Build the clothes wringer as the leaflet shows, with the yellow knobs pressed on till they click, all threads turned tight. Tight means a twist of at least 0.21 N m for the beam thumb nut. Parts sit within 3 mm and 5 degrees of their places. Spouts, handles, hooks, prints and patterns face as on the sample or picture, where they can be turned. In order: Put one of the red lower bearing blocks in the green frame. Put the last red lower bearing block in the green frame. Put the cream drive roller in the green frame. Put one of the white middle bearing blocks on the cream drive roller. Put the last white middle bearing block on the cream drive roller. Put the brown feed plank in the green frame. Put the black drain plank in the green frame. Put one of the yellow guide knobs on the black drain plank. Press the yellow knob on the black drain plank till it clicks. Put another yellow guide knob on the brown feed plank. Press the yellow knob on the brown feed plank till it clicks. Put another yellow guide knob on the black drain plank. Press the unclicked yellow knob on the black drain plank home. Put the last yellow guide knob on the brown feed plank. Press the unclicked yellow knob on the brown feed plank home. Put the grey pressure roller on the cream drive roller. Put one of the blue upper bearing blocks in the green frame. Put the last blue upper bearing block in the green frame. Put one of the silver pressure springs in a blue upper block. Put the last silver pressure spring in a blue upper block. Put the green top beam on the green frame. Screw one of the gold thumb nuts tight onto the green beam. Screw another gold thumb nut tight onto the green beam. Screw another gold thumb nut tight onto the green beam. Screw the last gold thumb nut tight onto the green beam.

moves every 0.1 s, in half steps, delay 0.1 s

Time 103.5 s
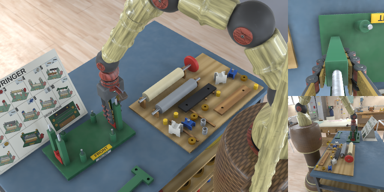C547 R455798512498600499424498435029e510644480

hold
hold
hold
R503496500
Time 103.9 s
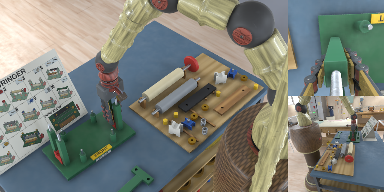C547 R455799512499600499424498435037e509645480

hold
hold
hold
R503488500
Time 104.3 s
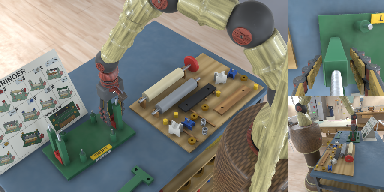C547 R455799512499600499424498435059e510645480

R503474500
R503452500
R504428499
R502406499
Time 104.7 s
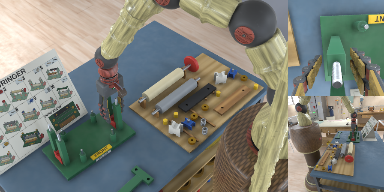C547 R455792512499600499424498435059e511641479

R502394499
R501390502
R501388502
R514400512500508500500
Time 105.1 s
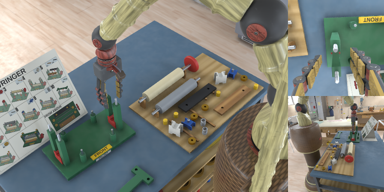C547 R456768512498600499424498435059e521624473

R534418529500524500500
R556456547499538498500
R570500562499550498500
R577534567500558497500
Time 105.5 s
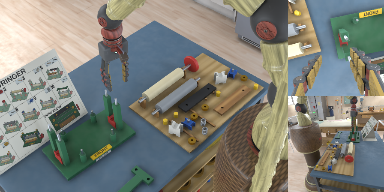C547 R463757519498600499413498451059e528618473

R576544565500562497500
R576542562500564497500
R576538559502566499500
R575538561502566499500
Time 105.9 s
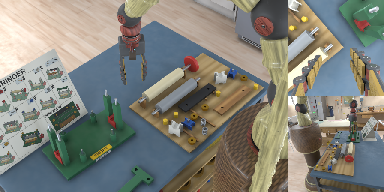C547 R479767533499600499400499496059e532621482

R575538561502566499500
R574540563502566499500
R577542564502564499500
R576542565502556499500
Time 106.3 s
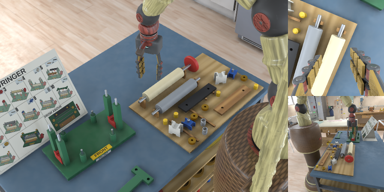C547 R494776546500600499410500544059e537626492

R572538560504546499500
R560532549503536497500
R544522536502524499500
R526510520503512500500
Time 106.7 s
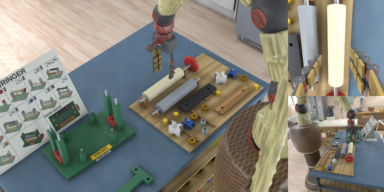C547 R508784558500600500429500570059e543632502

R512502506
hold
hold
hold
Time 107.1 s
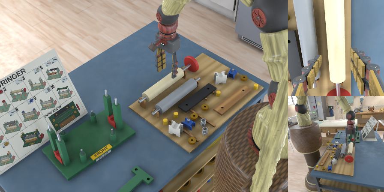C547 R510785560500600501431499572059e544633504

hold
hold
R499498498
hold
hold
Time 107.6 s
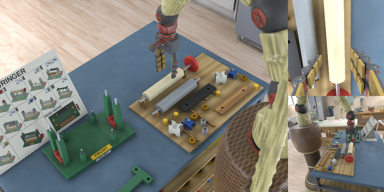C547 R510785560500600501431499572059e544633504

hold
R500510497
R500524497
R502538496497500500500
R502540499
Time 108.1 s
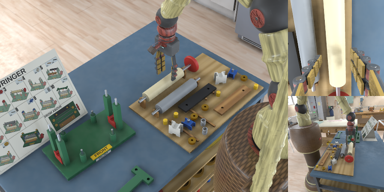C547 R510790560500600500431500572059e543637506

R502538499
R500530497
R502522496
R502514496
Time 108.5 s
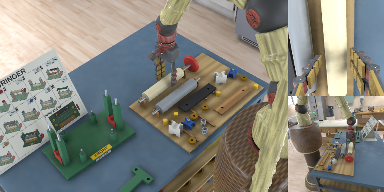C547 R510797560500600499431501572059e542642508

R503506497
hold
R502498499
hold
R500498497500500500475
R500496497
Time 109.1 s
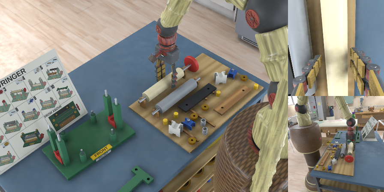C547 R510799560500600500431500572059e541643509

hold
hold
hold
hold
hold
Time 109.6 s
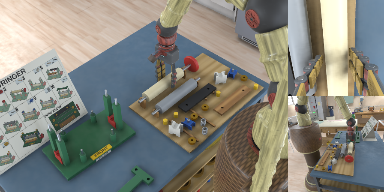C547 R510799560500600500431500572052e541643509

hold
hold
hold
hold
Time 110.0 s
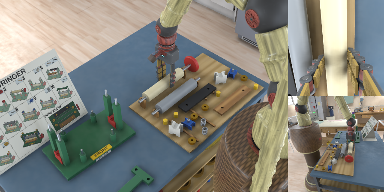C547 R510799560500600500431500572044e541643509

hold
R503496497
R503484497
R502466496
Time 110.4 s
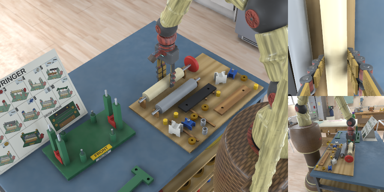C547 R510799560500600500431500572043e541643509

R503436497
R500410500503500500500
R498390501
R496380498
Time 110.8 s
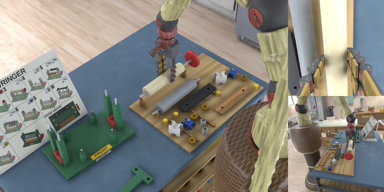C547 R510789560500600500431500572043e544635505

R481382489
R463394473
R443420451
R426440437500502500500
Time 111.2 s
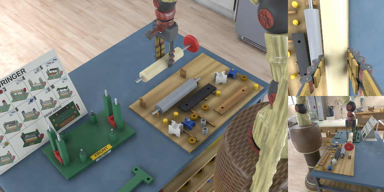C547 R507766557500600500431500572043e547621495

R418460427
R414468425
R414472425500502500500
R415470427
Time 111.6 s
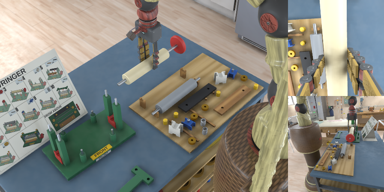C547 R490758542501600500432500573043e541616485

R417470428500502503500
R417470428
R417472428498502501500
R415472427
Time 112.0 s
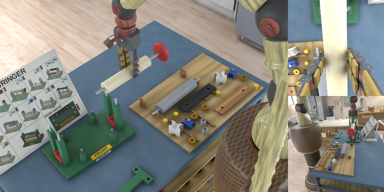C547 R472753526500600500433500574043e534615476

R415472427500502503500
R417470428
R420474426
R421480428500502500500
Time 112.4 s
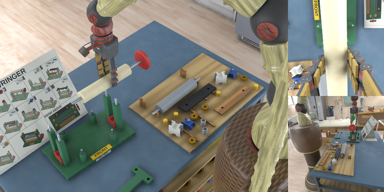C547 R451748509500600500434500575043e525616466

R423504433
R432532442
R460570463
R486594486
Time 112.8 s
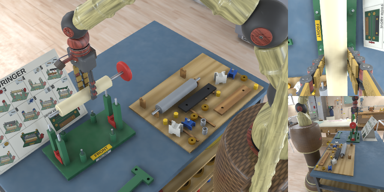C547 R437751496501600500435500576043e516621462

R504608499
R508606504
R507596502
R506584501
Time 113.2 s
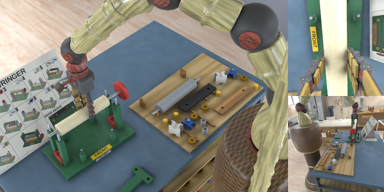C547 R435774494500600500435500576043e508633465

R504560499
R506540501
R504514502
hold
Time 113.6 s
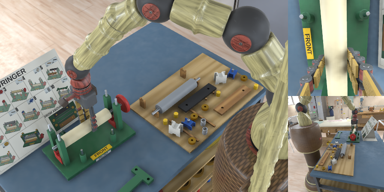C547 R435790494500600500435500576043e502643467

hold
hold
hold
hold
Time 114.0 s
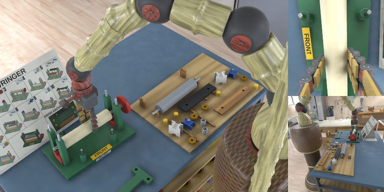C547 R435790494500600500435500576043e502643467

R504494502
hold
R506492501
hold
hold
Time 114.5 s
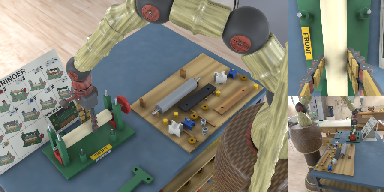C547 R435790494500600500435500576043e502643467

hold
R503502500
R503510500
R504514502
R503510500
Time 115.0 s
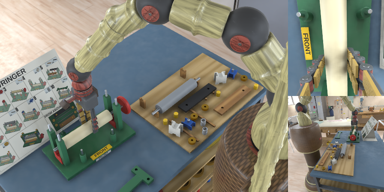C547 R435792494500600500435500576043e502645467

R504502499
hold
hold
hold
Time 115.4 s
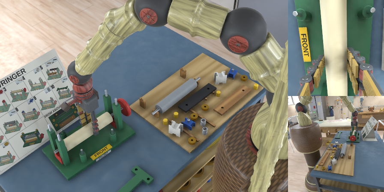C547 R435794494500600500435500576043e501646468

hold
R503506500
R503518500
R504522499
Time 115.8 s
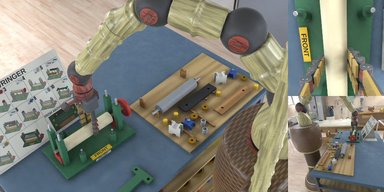C547 R435795495500600500435500576043e501647468

R503512500
R503500500
R504494499
hold
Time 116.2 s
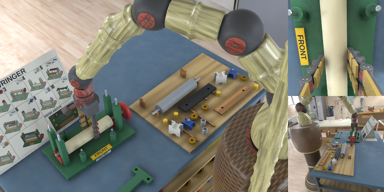C547 R435799495500600500435500576043e500650468

hold
R503496500500500500510
R503496500500500500507
hold
hold
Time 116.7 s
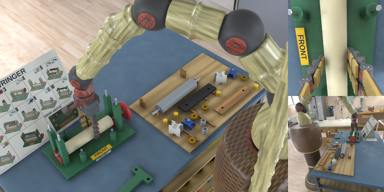C547 R435799494500600500435500576043e500650468

hold
hold
R504496499
R503482500
